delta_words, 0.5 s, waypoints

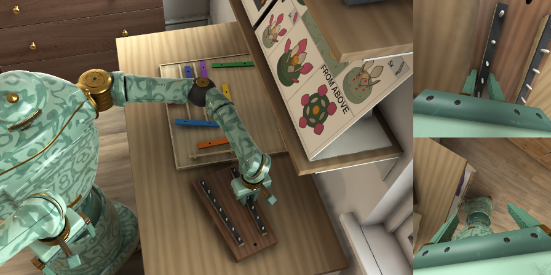R -315 916 327, 0 100 0, -61 0 -79, 110. L 128 1158 583, 0 100 0, -93 -1 -36, 25. Base. Camera 1206, 0 82 58, 100 0 0

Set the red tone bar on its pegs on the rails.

R right 0 tipaway 0 L left 5 up 35 away 10 tipaway 0 B500500499
